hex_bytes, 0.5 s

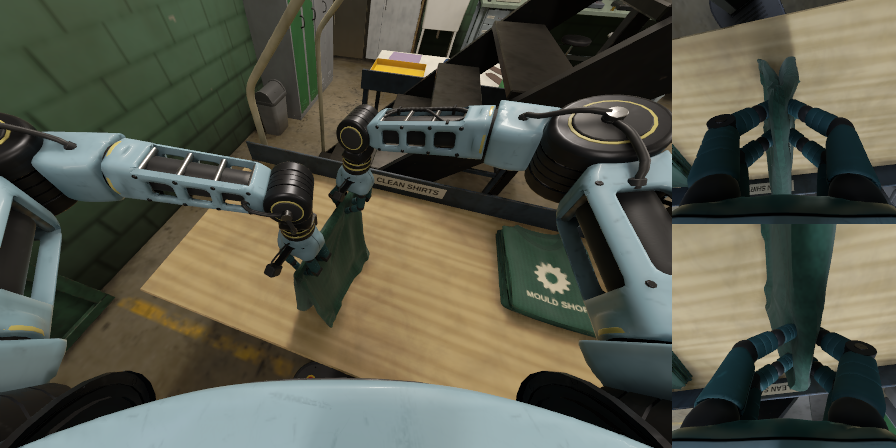R 45 457 382, 1 100 -1, -88 1 48, 3, tips 19 7 127, 19 26 130, -19 25 129, -19 6 126. L -66 456 221, 0 100 0, -87 0 48, 4, tips 19 8 128, 19 -12 128, -19 -12 129, -19 9 128. Base. Head 0 54. Camera 762, 0 81 58, 100 0 0

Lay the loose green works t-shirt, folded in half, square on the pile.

7FD7F8637800800800FFF8008008008008008008008008008008008007FC806637800800800FFF800800800800800800800800800800800800800800800800800
